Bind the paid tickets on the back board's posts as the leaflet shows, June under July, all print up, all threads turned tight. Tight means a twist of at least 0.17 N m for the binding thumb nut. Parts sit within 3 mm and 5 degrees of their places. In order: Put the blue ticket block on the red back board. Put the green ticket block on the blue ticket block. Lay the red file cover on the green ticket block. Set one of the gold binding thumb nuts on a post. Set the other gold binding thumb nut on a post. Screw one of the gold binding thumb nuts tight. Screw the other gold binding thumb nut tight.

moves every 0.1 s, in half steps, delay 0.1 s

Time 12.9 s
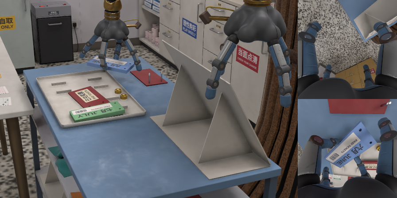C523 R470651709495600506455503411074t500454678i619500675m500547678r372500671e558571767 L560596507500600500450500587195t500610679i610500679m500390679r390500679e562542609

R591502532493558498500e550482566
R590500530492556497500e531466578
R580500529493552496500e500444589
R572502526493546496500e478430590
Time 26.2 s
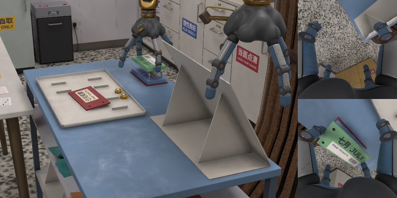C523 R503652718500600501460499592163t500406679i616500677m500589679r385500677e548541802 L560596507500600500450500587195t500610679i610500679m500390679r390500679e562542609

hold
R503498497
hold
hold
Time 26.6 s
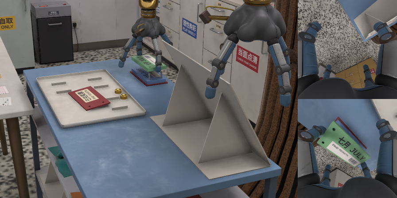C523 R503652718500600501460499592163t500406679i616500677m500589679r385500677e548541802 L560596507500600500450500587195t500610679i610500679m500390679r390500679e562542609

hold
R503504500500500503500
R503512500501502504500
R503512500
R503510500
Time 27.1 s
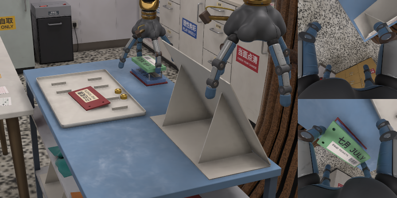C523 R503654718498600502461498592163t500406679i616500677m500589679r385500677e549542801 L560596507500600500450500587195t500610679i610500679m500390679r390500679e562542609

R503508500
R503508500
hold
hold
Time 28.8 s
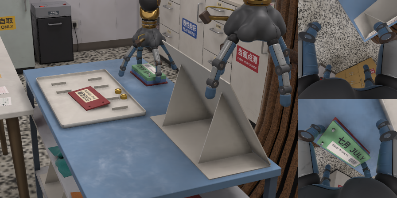C523 R503662718498600502461498592177t500399679i619500675m500596679r381500676e550545799 L560596507500600500450500587195t500610679i610500679m500390679r390500679e562542609

Rt500499500i520500487r484500489
R501494499t500502500i514500490r485500489e492494500
R501474499i509500493r490500492e490486507
R499452496t500496500m500505500r493500494e488482511
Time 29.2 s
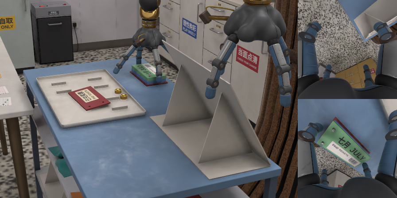C523 R503661718498600502461498592185t500397679i642500661m500602679r359500662e549544799 L560596507500600500450500587195t500610679i610500679m500390679r390500679e562542609

R481442474500498500500t500493500i503500498m500508500r496500497
R461446448m500506500
R442472425500496497500
R428498411500494497500e423526416
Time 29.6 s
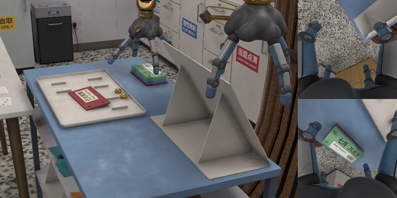C523 R496650711498600502460498592195t500391679i646500658m500610679r353500657e540544794 L560596507500600500450500587195t500610679i610500679m500390679r390500679e562542609

R424510404e419524404
R424510404500496500500e426522399
R427510407500494500500e431516397
R427510407500494500500e434510394
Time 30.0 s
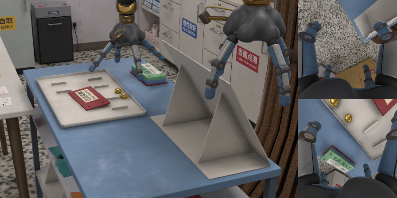C523 R479652690501600502456499590195t500391679i646500658m500610679r354500658e523548773 L560596507500600500450500587195t500610679i610500679m500390679r390500679e562542609

R427508409500496500500e436502393
R428508411499496501500e449504389
R430510412499496501500
R435510418499496501500
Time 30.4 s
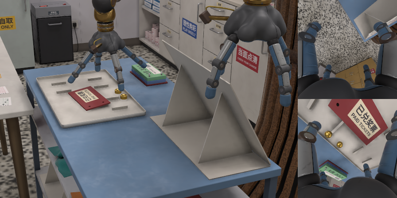C523 R462655670504600503453499588195t500391679i646500658m500610679r354500658e511549749 L560596507500600500450500587195t500610679i610500679m500390679r390500679e562542610

R449506438e475498413
R467502463497498503500
R486498483
hold
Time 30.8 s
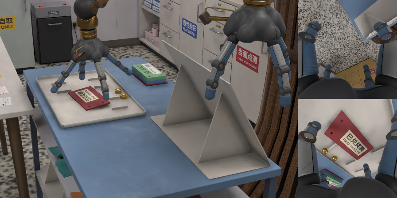C523 R452657658505600502452500587195t500391679i646500658m500610679r354500658e507548736 L560596506500600500450500587195t500610679i610500679m500390679r390500679e562542610

hold
hold
hold
hold
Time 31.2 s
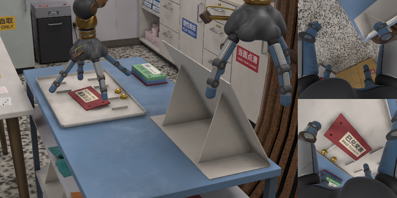C523 R452656658504600501452500587195t500391679i646500658m500610679r354500658e507548736 L560596507500600500450500587195t500610679i610500679m500390679r390500679e562542609

R501500501
hold
R501498501
hold
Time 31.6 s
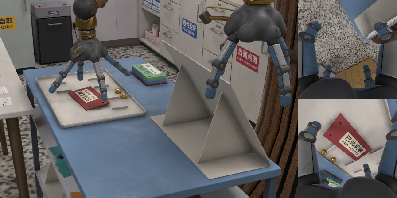C523 R452657658504600502452500587195t500391679i646500658m500610679r354500658e507548736 L560596507500600500450500587195t500610679i610500679m500390679r390500679e562542609

hold
R506512500
R507526502501500501500
R506534500
R506534500
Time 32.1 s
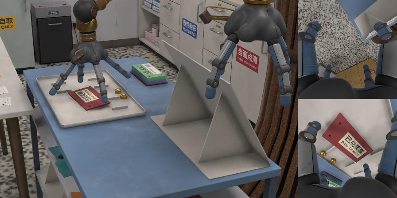C523 R452661658503600502452500588195t500391679i646500658m500610679r354500658e508550734 L560596507500600500450500587195t500610679i610500679m500390679r390500679e562542609

R504524499
R503512500t500503500m500497500
R501504501t500508500m500491500
Rt500512500m500488500
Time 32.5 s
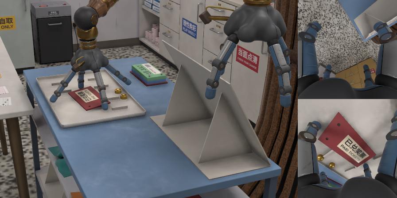C523 R452666658503600502452500588195t500391679i646500658m500608679r354500658e509551731 L560596507500600500450500587195t500610679i610500679m500390679r390500679e562542609

Rt500512500m500489500
Rt500503501m500493502
Rt500511503i496500503m500480504r504500503
Rt500520503i493500506m500467503r507500506
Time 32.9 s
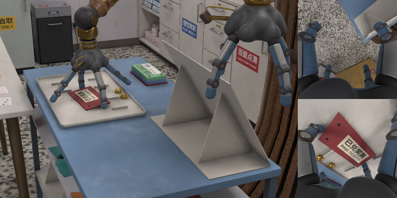C523 R452665658503600502452500588178t500400679i646500658m500598679r354500658e509551732 L560596507500600500450500587195t500610679i610500679m500390679r390500679e562542609

Rt500523502i492500506m500465502r508500506
R506500500t500523502i492500506m500465501r508500506
R506484500t500524502i492500506r508500506e492490500
R508460503i492500505r508500505
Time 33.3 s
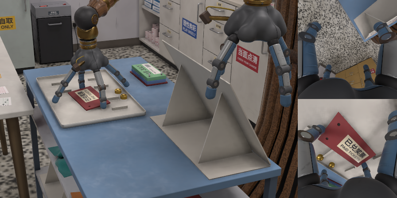C523 R452665658503600502452500587173t500403680i636500666m500596680r364500666e509550733 L560596507500600500450500587195t500610679i610500679m500390679r390500679e562542609

R519436520t500523502i492500505r508500505
R542432540499502501500t500521502i492500505m500467502r508500505
R561456561i492500505m500469502r508500505e534510590
R573488574499504501500t500519502i491500505m500471502r509500505e546516589
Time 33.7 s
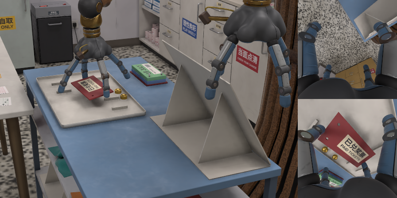C523 R458653664501600501452500588174t500402680i626500672m500596680r374500672e514551750 L560596506500600500450500587195t500610679i610500679m500390679r390500679e562542609

R578502578500504503500r506500503e558518586
R579502577500504503500t500521502i496500502m500469502r504500502e562514582
R580502578500504500500t500523502i497500501m500466501r503500501e565508582
R583504581500504500500t500524502i497500501r503500501e566502581
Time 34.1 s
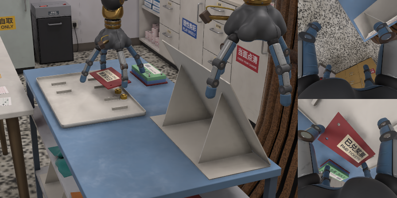C523 R475653681498600500455499589174t500402679i618500676m500596680r381500676e529554771 L560596507500600500450500587195t500610679i610500679m500390679r390500679e562542609

R583504581499504501500m500465501e566496581
R583502581499504501500e568488579
R583502584501504501500e565480576
R582502582500504503500e562472573
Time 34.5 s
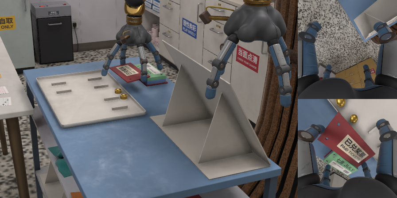C523 R492653698496600498457500590173t500402679i616500677m500595680r384500677e545551789 L560596507500600500450500587195t500610679i610500679m500390679r390500679e562542609

R578502578499504501500e532450574
R572502569500504500500e493426568
R554500553500502500500e485438548
R535500533e501468527
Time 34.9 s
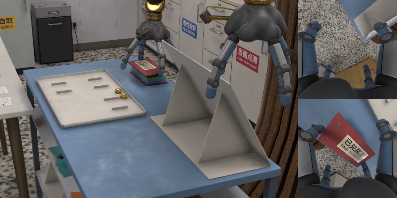C523 R508654714493600498460499592173t500402679i616500677m500595680r384500677e550539804 L560596507500600500450500587195t500610679i610500679m500390679r390500679e562542609

R519500517e504490510
Re499498501
hold
hold
